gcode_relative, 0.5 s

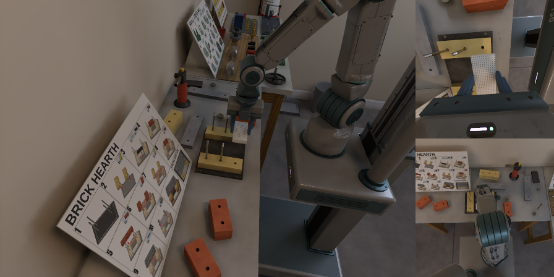R 364 62 104, 0 0 -100, -100 -3 0, 48. Base. Camera 397 753 683, 8 -73 -68, -98 -17 6

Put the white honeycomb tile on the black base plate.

G91 G1 X0.3 Y12.8 Z-35.7 A0.0 B0.0 C0.0 S37.8
